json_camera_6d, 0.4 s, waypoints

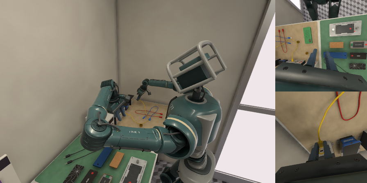R 6 76 1477, -35 78 52, -42 37 -83, 16. L -92 144 830, 26 82 52, -55 56 -62, 28. Base. Camera 775, 3 -90 -43
{"right": {"position": [0.006, 0.076, 1.477], "rotation": [0.839, 0.508, -0.195, -0.416, 0.368, -0.831], "gripper": 0.016}, "left": {"position": [-0.092, 0.144, 0.830], "rotation": [0.794, 0.126, -0.595, -0.551, 0.563, -0.616], "gripper": 0.028}, "base": [0.000, 0.000, 0.000]}

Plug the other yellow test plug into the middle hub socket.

{"right": {"position": [0.001, 0.086, 1.494], "rotation": [0.872, 0.477, -0.111, -0.324, 0.391, -0.861], "gripper": 0.000}, "left": {"position": [-0.092, 0.144, 0.829], "rotation": [0.794, 0.125, -0.596, -0.551, 0.562, -0.617], "gripper": 0.028}, "base": [0.000, 0.000, 0.000]}
